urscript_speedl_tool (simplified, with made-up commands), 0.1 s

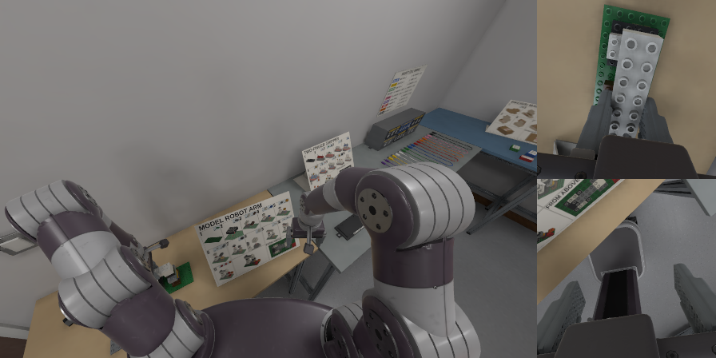R 124 603 303, 0 100 0, 100 0 1, 94. L -442 743 247, -1 100 0, -49 0 87, 31. Base. Camera 871, 0 69 72, 100 0 0

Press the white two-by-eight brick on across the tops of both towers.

right: speedl(in_tool([0.000, 0.000, 0.000, 0.00, 0.00, 0.00]), a=5)
right: rq_move(0)
left: speedl(in_tool([0.000, 0.000, 0.000, -0.02, 0.04, 0.00]), a=5)
left: rq_move(121)
set_base([0.000, 0.000, 0.00])
